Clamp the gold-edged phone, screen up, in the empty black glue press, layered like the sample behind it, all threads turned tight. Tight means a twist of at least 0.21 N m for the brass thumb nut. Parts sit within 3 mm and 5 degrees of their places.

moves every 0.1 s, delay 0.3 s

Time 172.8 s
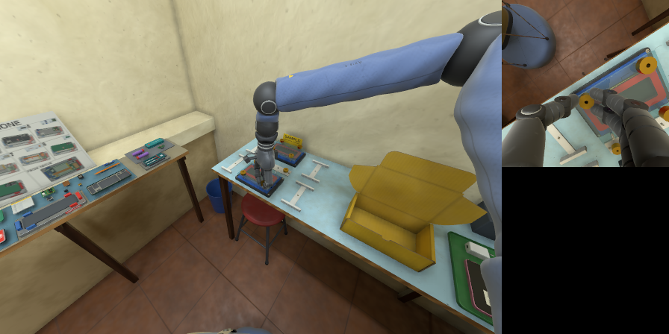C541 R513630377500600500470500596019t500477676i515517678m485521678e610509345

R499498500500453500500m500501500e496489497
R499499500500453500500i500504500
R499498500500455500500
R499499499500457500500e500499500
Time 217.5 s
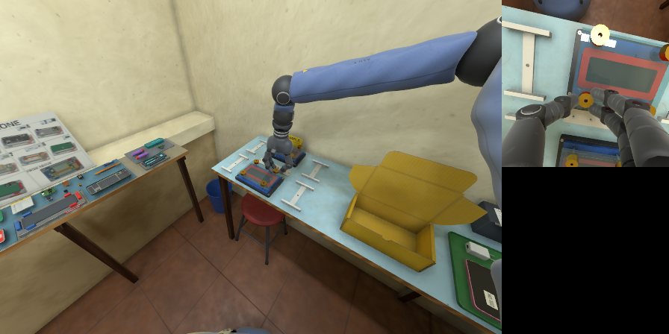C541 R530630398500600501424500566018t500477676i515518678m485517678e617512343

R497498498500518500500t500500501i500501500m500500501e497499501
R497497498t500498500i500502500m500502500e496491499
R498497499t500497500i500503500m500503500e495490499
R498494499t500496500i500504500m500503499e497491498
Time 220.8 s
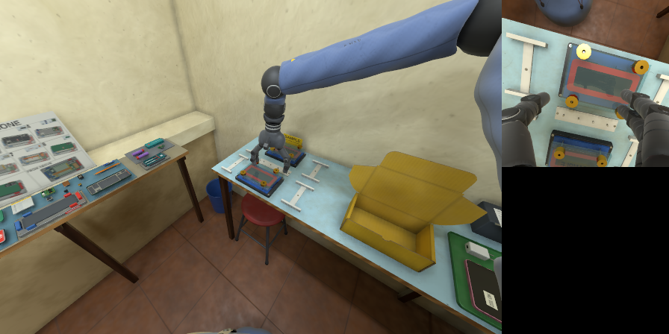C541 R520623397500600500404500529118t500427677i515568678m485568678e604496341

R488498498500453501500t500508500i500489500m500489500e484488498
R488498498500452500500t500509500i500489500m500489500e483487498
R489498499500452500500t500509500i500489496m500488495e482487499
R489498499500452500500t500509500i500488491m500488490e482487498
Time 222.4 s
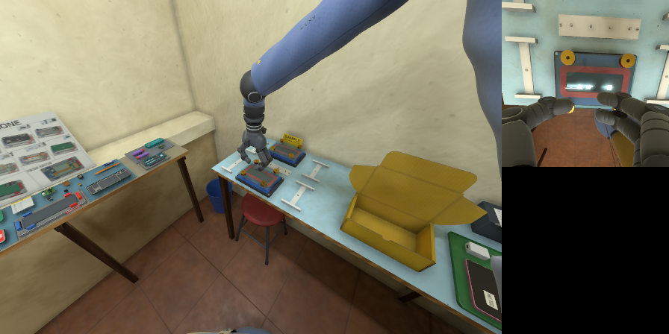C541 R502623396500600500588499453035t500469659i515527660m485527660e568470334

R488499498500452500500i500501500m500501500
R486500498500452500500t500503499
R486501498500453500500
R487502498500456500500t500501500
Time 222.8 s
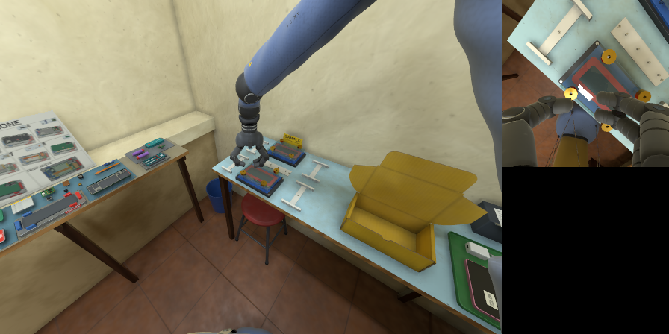C541 R497623396500600500597500524033t500470659i515526660m485526660e556464330

R489505498500460501500e491505504
R492507498500467501500e510514514
R496510499500476500500e516518517
R498510499500484500500e512517515
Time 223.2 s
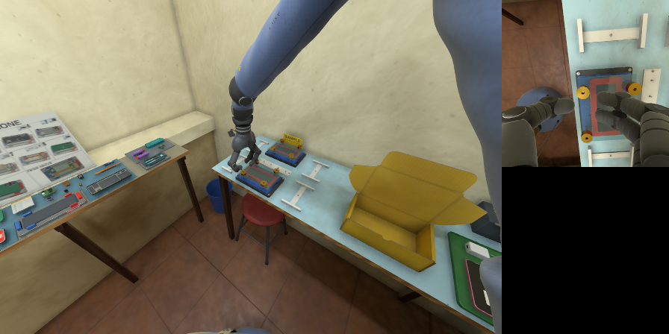C541 R492624395500600500561500579032t500472658i515526660m485526660e547463328

R498505499500492500500e507511509
hold
R499499499
hold
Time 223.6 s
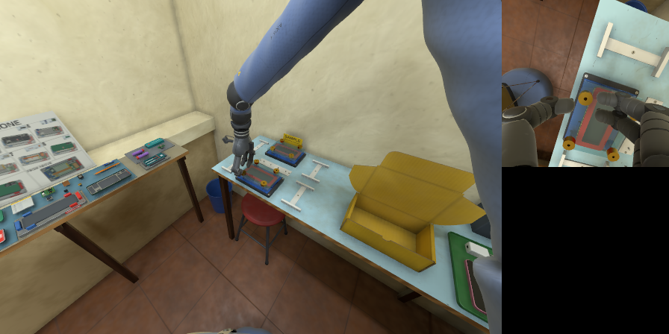C541 R491628395500600499537501593032t500472658i515526660m485526660e552469333

hold
hold
hold
hold
R500499499
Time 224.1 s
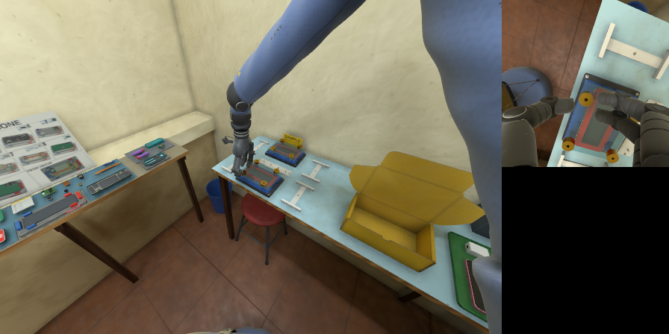C541 R491628395500600500538500593032t500472658i515526660m485526660e552469333

hold
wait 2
R499506499e507511510
R499513499t500504500i500496500m500496500e512520516
R499515500t500505500i500495500m500495500e508519514
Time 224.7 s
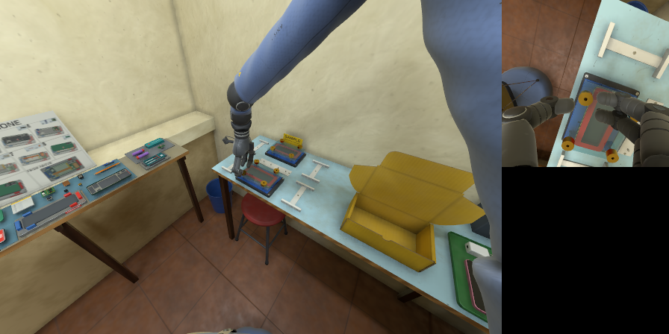C541 R491628395500600500538500593032t500472658i515526660m485526660e552469333

R499512500e502513509
R498506498t500503500i500495500m500495500
Rt500498500i500495500m500495500
Ri500495500m500495500
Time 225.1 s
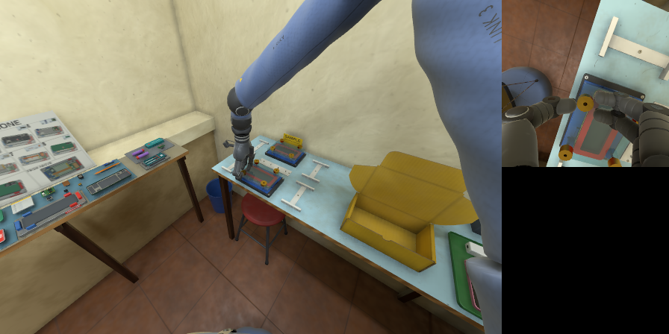C541 R491634395500600499538501593024t500476658i515522660m485522660e555475338

Rt500497500i500495500m500495500
Rt500501500i500500501m500499500
Rt500503499i500499499m500499499
Rt500505498i500498498m500499498
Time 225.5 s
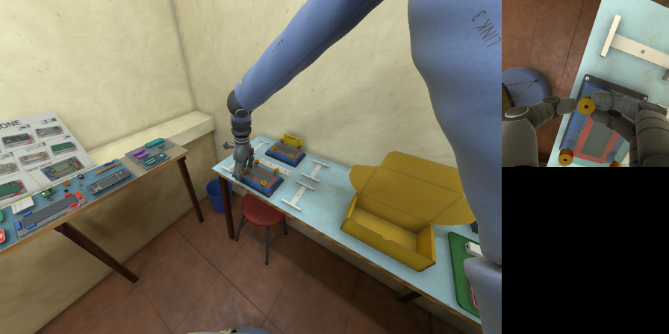C541 R491635395500600500538500593021t500474659i515518660m485518660e555475338

Rt500505498i500497498m500497498
R499499499500503500500t500505498i500496498m500496498e505506505
R499498499501521500500t500508497i500493497m500493497e523519514
R498498499501541500500t500511494i500490495m500491495
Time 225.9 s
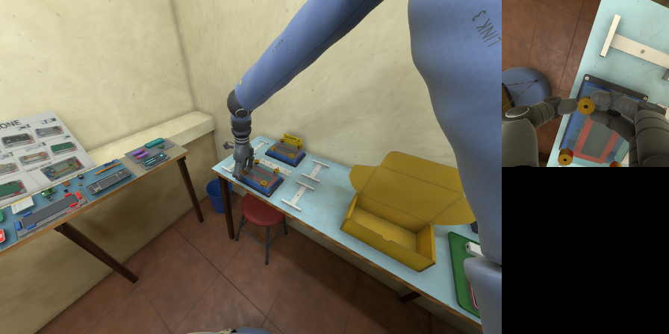C541 R491635395500600500538500593017t500478657i515517660m485517659e555475338

R499499500500551500500m500490495
R499499499500552500500t500512494i500489495m500489495
R498498499500552499500m500489496
R498498499500550499500
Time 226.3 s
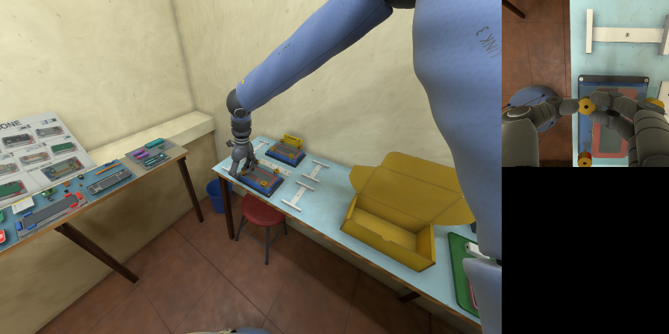C541 R491635395500600500578500562014t500479657i515516659m485516659e565483343

R498499499500549500500e513520509
R498499499500550500500
R499499499500550500500
R498499499500549500500e511520508
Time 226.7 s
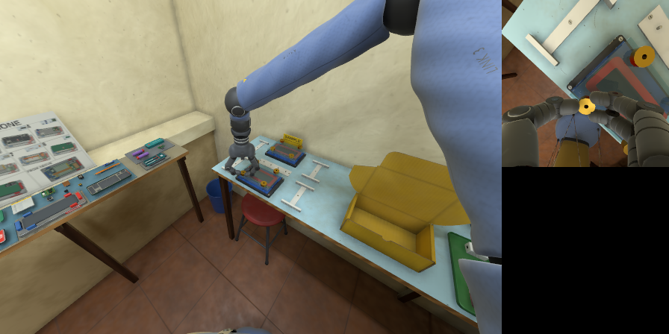C541 R490635395500600500600500490013t500480657i515516659m485516659e572491347

R498499499500549499500
R498499499500549499500
R498499499501550500500
R498499499501550500500e508519507
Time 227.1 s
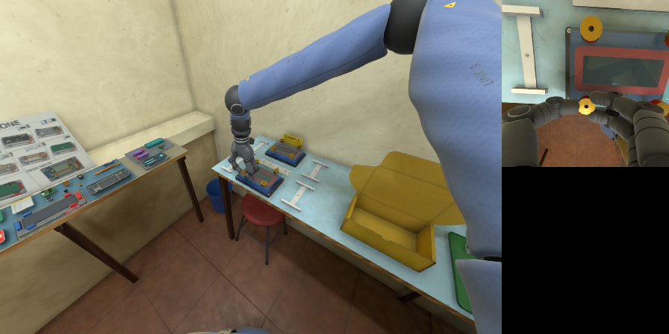C541 R490635395500600500565500424013t500480657i515516660m485515660e578499351

R498499499500545500500
R498499499500538499500e502511504
R498499499500533499500e497505502
R498499499500531500500
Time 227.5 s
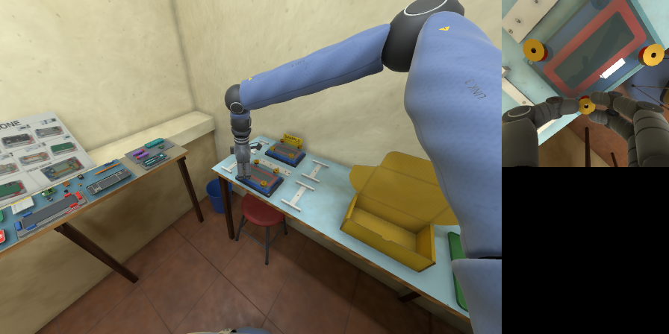C541 R491635396499600500498500400013t500480657i515516660m485515660e583508353

R498499499500531500500e503510503
R498499499500531499500
R498499499501532499500
R498499500501532500500
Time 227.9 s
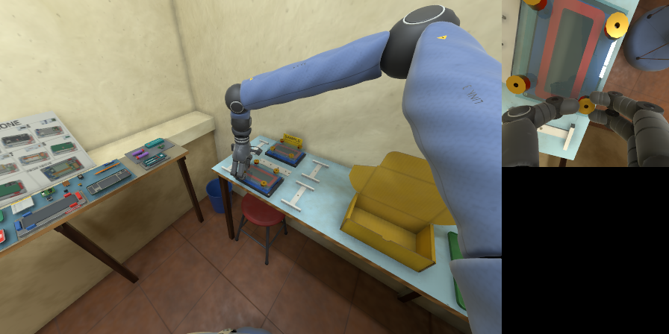C541 R491635396499600500451499413013t500480657i515515660m485515660e584510354

R498499500500531500500e503511503
R498499500500531500500e498502501
R498499500500531499500
R498499500500531499500e496497500
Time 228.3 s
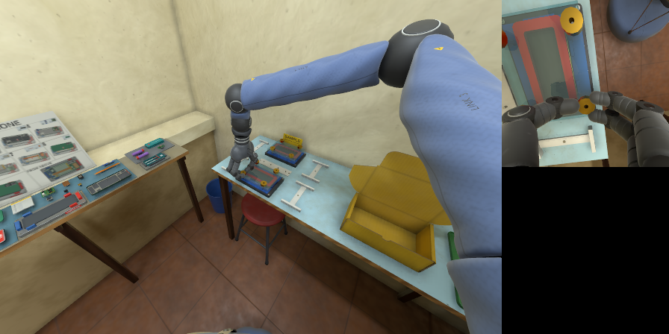C541 R491635396500600500416500446013t500480657i515515660m485515660e586515355

R498499500500532500500e495491498
R498499500500532500500
R499499500500531500500
R499499500500531500500e501507502
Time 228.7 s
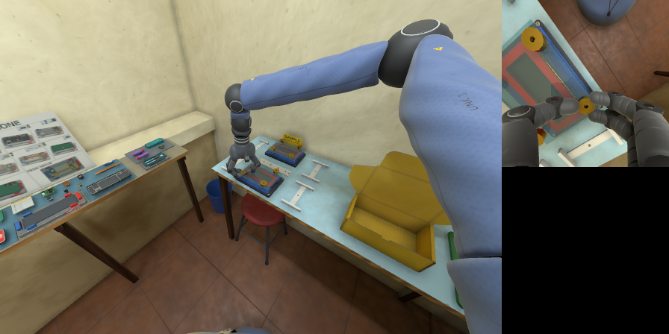C541 R491635396500600500400500491013t500479657i515515659m485515659e585513355

R499499500500532499500e495493499
R498499500500532499500e496494499
R498499500500527500500
R499499500500519500500
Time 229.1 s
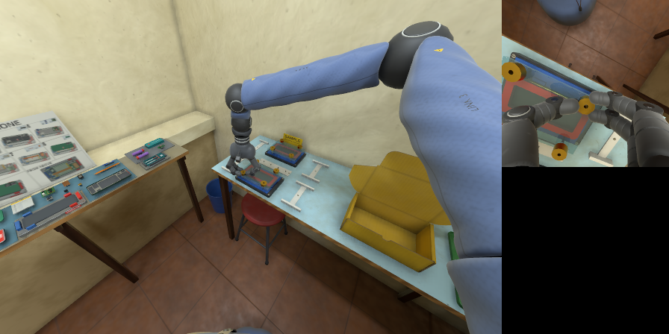C541 R491635395500600500407500537013t500479657i515515659m485515659e585513355

R499499500500513500500
R499499499500497500500
R499499499500492500500
hold
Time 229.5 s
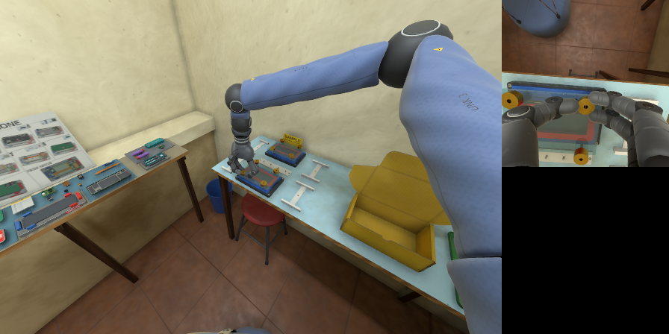C541 R491635395500600500422500563013t500479658i515514659m485516660e586515355

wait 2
Rt500508496i500494497m500493497
Rt500502499i500498499m500498499
Rt500499500i500501500m500501500
Rt500498500i500502500m500502500
Rt500497500i500503500m500503500
Rt500495500i500507500m500507500
Rt500492501i500511500m500510500
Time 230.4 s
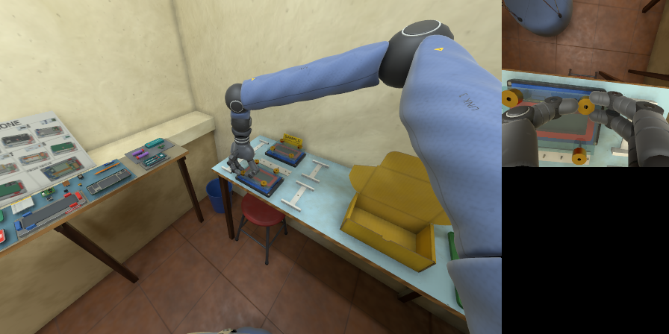C541 R491635395500600500418500557017t500477658i515516660m485517660e586514355

Rt500495500i500511500
Rt500499500i500506500m500504500
Ri500501500
R499498500
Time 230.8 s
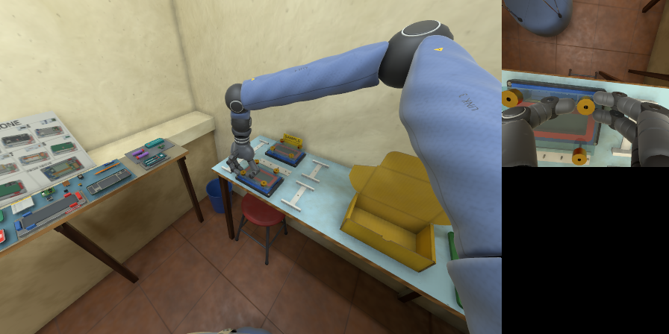C541 R491635395500600500418500558032t500470658i515525660m485526660e586514355

hold
R499497499
R499497499
R499494499500495500500
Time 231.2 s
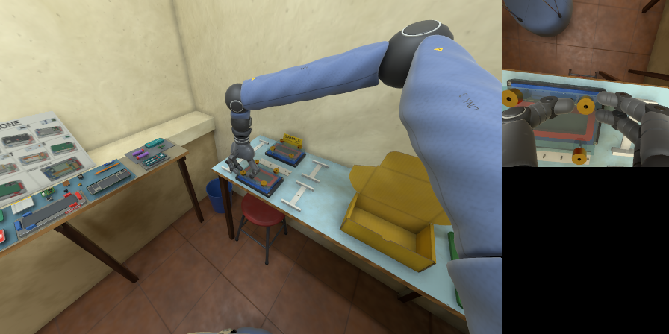C541 R491635395500600500418500558032t500472658i515527660m485527660e586514355

R500488500500481500500
R501483502500468500500e496480494
R503485504500459500500e494478493
R505489506500455500500e495480493
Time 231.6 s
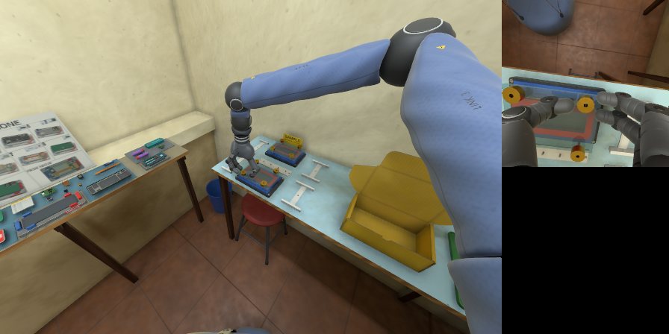C541 R491632395500600500412500547032t500472658i515526660m485527660e586512354

R506494508500454500500e495483494
R506495509500453500500e494484494
R505497508500453500500e493486495
R505498507500453500500e493486495
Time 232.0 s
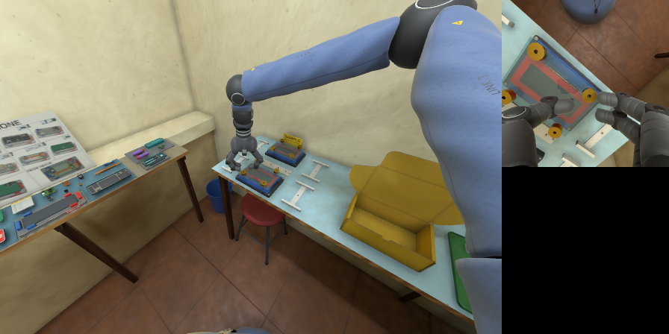C541 R493628398500600500402500483032t500472658i515526660m485527660e584502351

R505498507500453500500e491486495
R505499507501452500500e491486494
R506498507501452500500e490485494
R506498507500452500500e489485494
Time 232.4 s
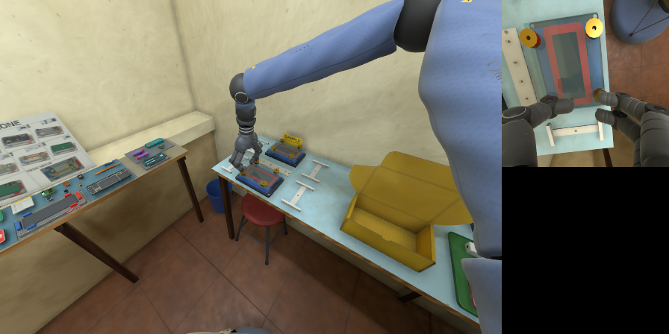C541 R496627402500600499438499422032t500472658i515526660m485527660e580495348

R505498508500452500500e487486494
R504499507500451500500e486487494
R505498507500451500500e486486494
R505499507500451500500e485487494
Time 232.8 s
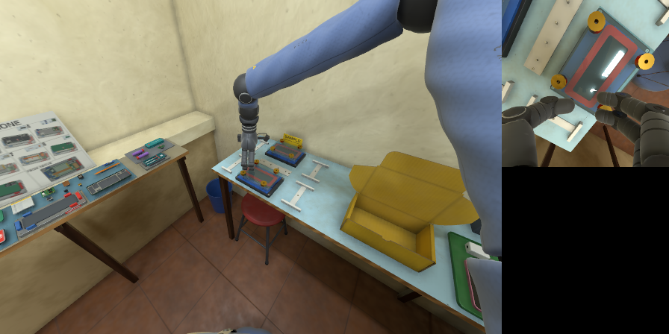C541 R499627406500600500506500400032t500472658i515526660m485527660e575487345

R505499507500451501500e484487493
R505499507500451501500
R506498508501450500500
R506500508501449500500
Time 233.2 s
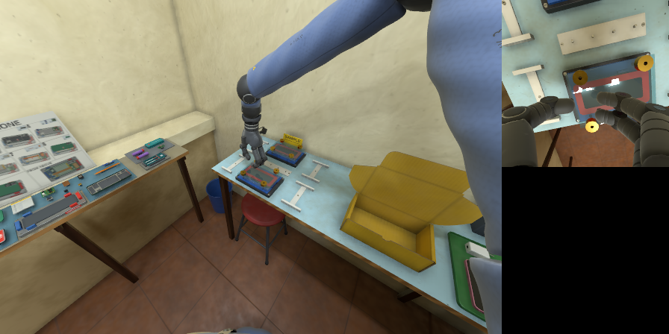C541 R502627409500600499572500431032t500472658i515526660m485527660e568480341

R506501508500449500500
R506502508500450500500
R505504508500453500500e486500501
R505506506500456500500e496507506
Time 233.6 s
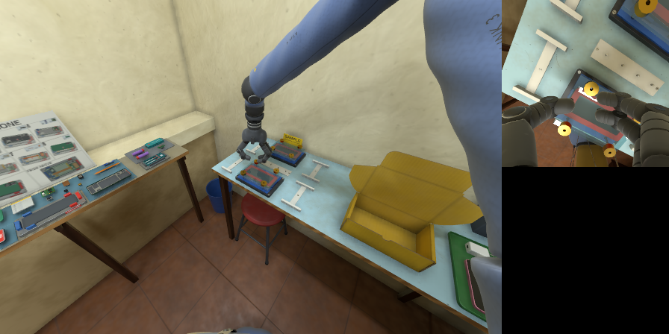C541 R505628413500600500600500502032t500472658i515526660m485527660e560475338

R503510503500460500500e502512508
R501510501500466500500t500505500i500495500m500495500e502512508
R500509500501475500500e501510507
R499507499501483500500e500509506
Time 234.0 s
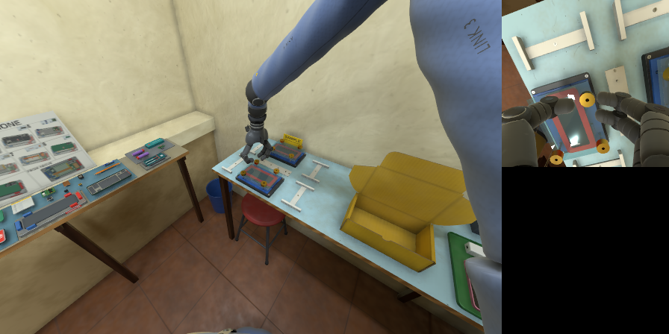C541 R507631416500600500577500564032t500472658i515526660m485527660e557476339

R499504499500492500500t500503500i500495500m500495500e500508505
R499500499500498500500t500497500i500496500m500495500e499505504
Ri500496500m500495500e499504503
Rt500497500i500495500m500495500
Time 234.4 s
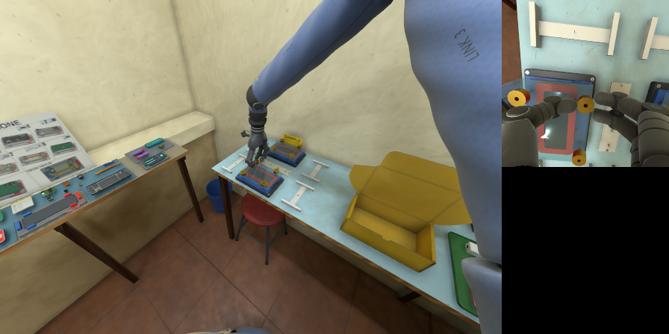C541 R507635416500600500556500583022t500477658i515521660m485522660e558478340

Rm500495500
Ri500501500m500495500
Rt500503500i500500499m500500499
Rt500505499i500498499m500499499
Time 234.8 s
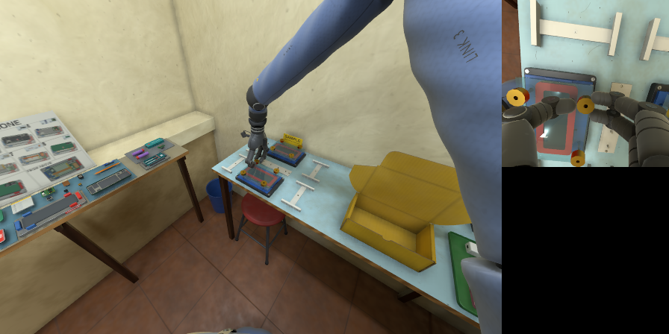C541 R507635416500600500557500582020t500474658i515517660m485516660e558478340

R498499499500505500500t500507498i500496498m500497498e506508506
R498499499500524500500t500510496i500492497m500493496e533526516
R498499499500542500500t500511495i500490496m500490495e557548525
R499499499500551500500t500511495i500489495m500489494e554554524
R499499499500553499500t500510495i500490495m500489494
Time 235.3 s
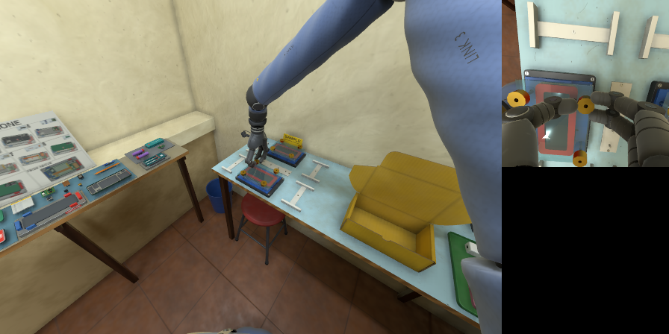C541 R507635416500600500568500573015t500478657i515517660m485516660e565482343

R498499499500553499500t500512494i500489495m500487494
R498499499500552499500
R498499499500552500500
R498499499500552499500
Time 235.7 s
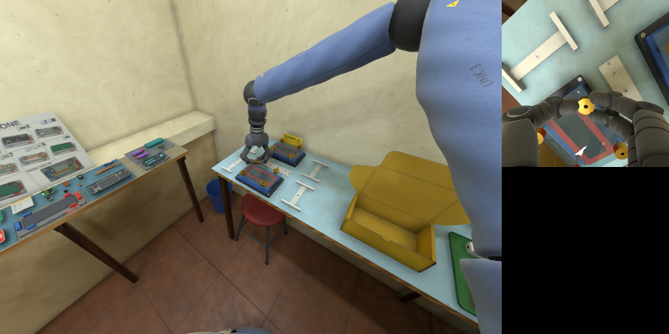C541 R507635416500600500600500504013t500479657i515515659m485515659e581499349

R499499499500551499500
R498499499501550500500
R498499499501547500500e504513504
R499499499500543500500
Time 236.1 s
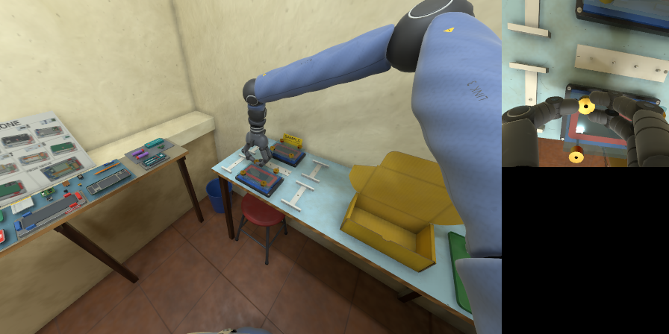C541 R507635416500600500573500432013t500479657i515515659m485515660e586508352

R498499500500543499500e502513504
R499499500500547499500
R498499500500545500500e504515504
R498499500500538500500e498502501
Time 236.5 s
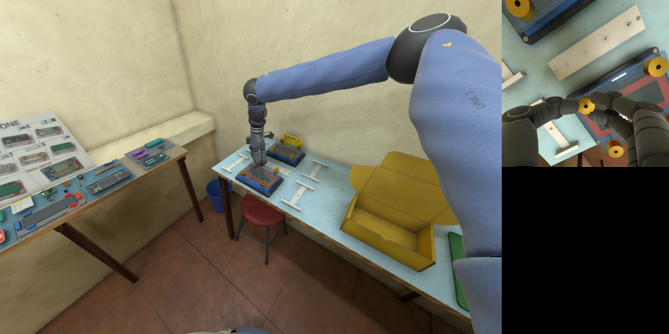C541 R507635416500600500513500401013t500479657i515515660m485515660e589513354

R499499500501533499500e496498500
R498499500501531499500
R499499500500530500500e499503501
R499499500500530500500e496496500
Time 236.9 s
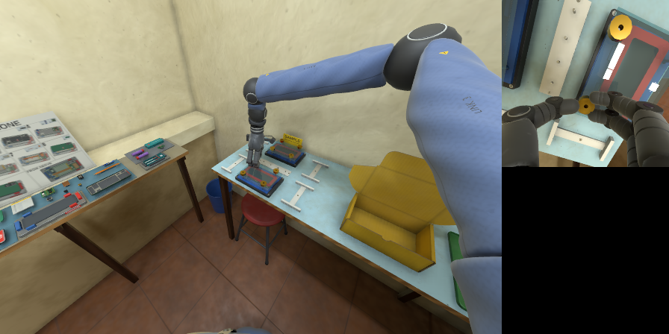C541 R507635417500600500455500411013t500479657i515515660m485515660e590515354

R499499500500531500500
R499499500500531500500e502509502
R499499500500530500500e498502501
R499499500500530499500e495496500
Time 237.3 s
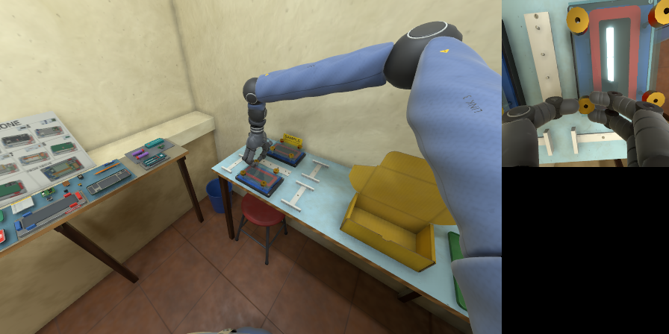C541 R507635417500600500420500440013t500479658i515515660m485515660e590516354

R499499500501531499500
R499499500501531500500e501507502
R499499500500531500500e500503501
R499499500500531500500e499503501
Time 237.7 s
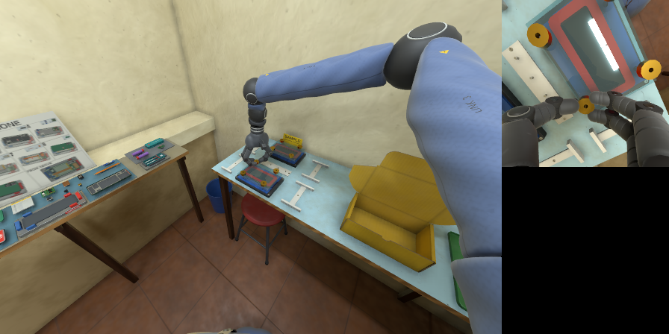C541 R507635416501600500402501482013t500479658i515515659m485515660e590516354

R499499500500531500500e496497500
R500499500500530500500e497497500
R500499500500530500500
R500499500500531500500e502509502
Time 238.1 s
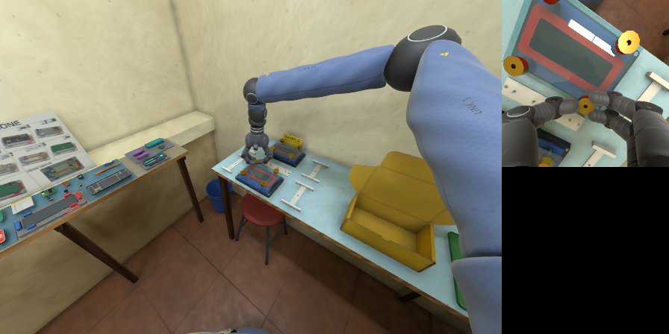C541 R507635416500600500404500529013t500479658i515515659m485515660e590515354

R500499500500531500500e497498500
R499499499500531499500e496497500
R499499499501532499500
R499499499501531500500e503510502
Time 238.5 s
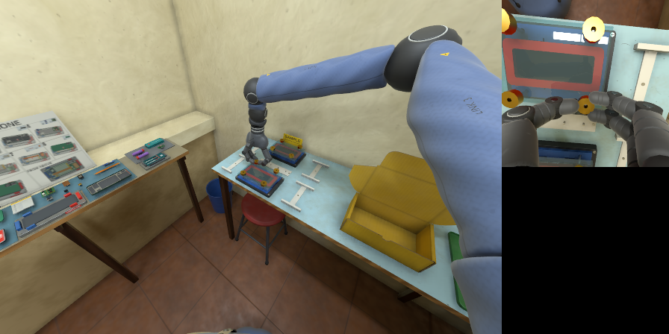C541 R507635416500600500427500568013t500479658i515514659m485515660e590515354

R500499499500527500500e499500500
R500499499500519500500e496494499
R500499499500514500500
R499499499500499500500
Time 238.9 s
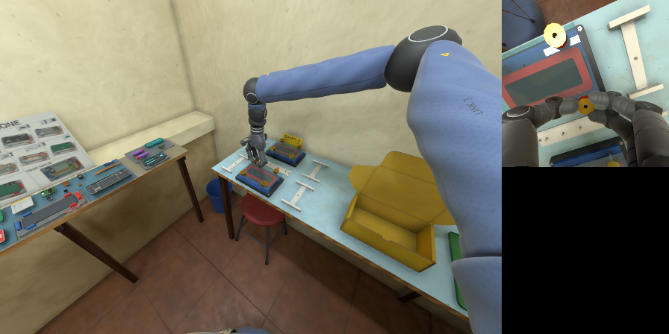C541 R507634416500600500463500593013t500479658i515514659m485515660e590516354

hold
hold
hold
hold
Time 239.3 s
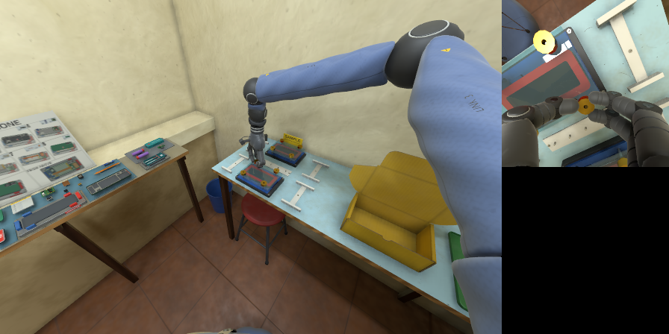C541 R507635416500600500467500594013t500479658i515514659m485515660e590514354

Rt500510495i500491495m500489494
Rt500504498i500496498m500495498
R499498499t500499500i500501500m500500501
Rt500498500i500502500m500502500
Rt500497500i500503500m500503500
Rt500496500i500504500m500504499
Rt500492501i500511500m500510500
Rt500496501i500512500m500510500
Rt500499500m500507500
Ri500503500m500502500
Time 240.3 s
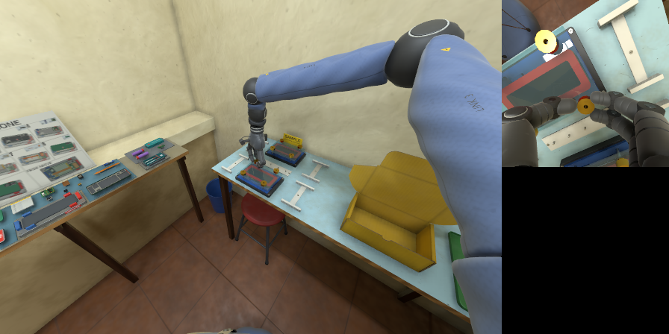C541 R507634416500600500467500594022t500474658i515518660m485519660e590514354

Rt500501500
hold
R499498499
R499497499i500499500
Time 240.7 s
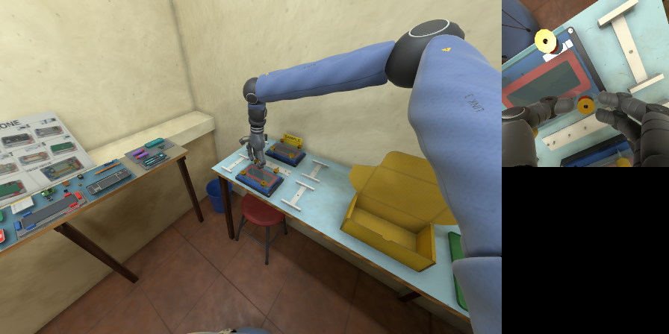C541 R507634416500600500467500594033t500472658i515528660m485527660e590514354

R499496499500499500500
R500489498500487500500
R500482496500472500500
R500482491500459500500
R501487486500452500500e497477492
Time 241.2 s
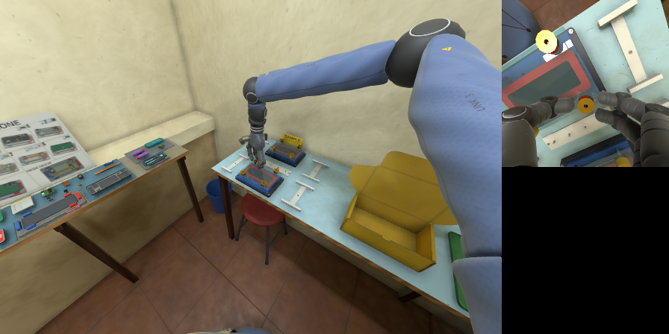C541 R507633416500600500464500593033t500472659i515527660m485527660e590512353

R502493484500449500500e497476491
R502496484500448500500e497479492
R502498485499448500500e498482492
R501498486499449500500e495483493
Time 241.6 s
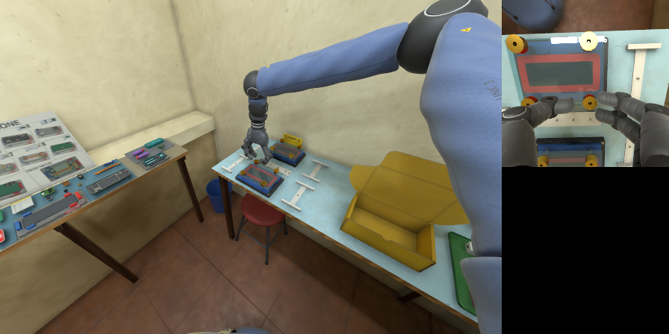C541 R508627412500600500416500554032t500472659i515527660m485527660e590502349

R501499486500448500500e494482492
R501498486500448500500e494482492
R502498486499449500500e493483492
R502498487500449500500e492483492
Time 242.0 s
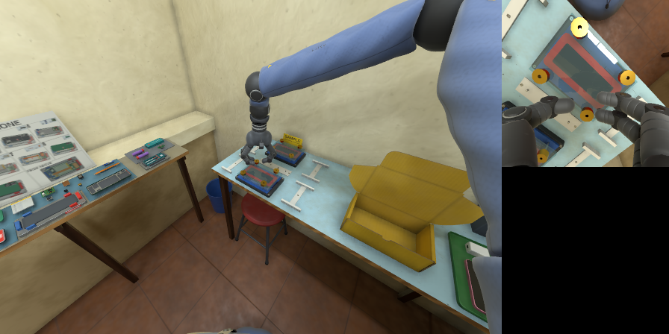C541 R509627405500600500403500477032t500472659i515526660m485527660e588492345

R501499487500448500500e491483492
R501499487500448500500e489483492
R501498488500448500500e489483491
R501498487500449500500e489483491
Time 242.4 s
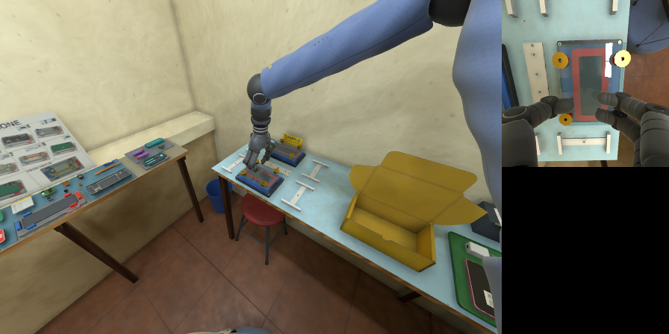C541 R510627400500600500448500415032t500472659i515526660m485527660e585483341

R501499487499449500500e487484491
R501499487499448500500e486484491
R501499487500448500500e487485490
R501498487500448500500e486484490
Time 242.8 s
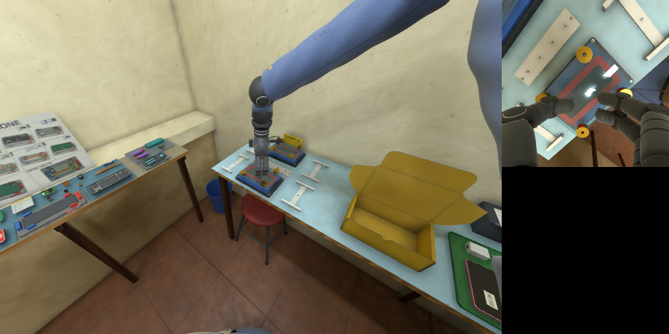C541 R510627394500600500524500403032t500472659i515526660m485527660e580475336

R501498487500449500500e485485490
R501498487500449500500e485485490
R501499486499448500500e484486490
R502499485499448500500e484487490
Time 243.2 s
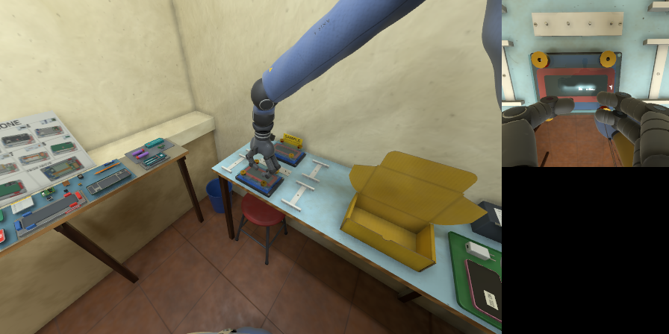C541 R511627389500600500586500449032t500472659i515526660m485527660e573467331

R502500485500449500500e484488490
R501502485500450500500
R501505486499451500500e492497497
R501508489499455500500e508507506
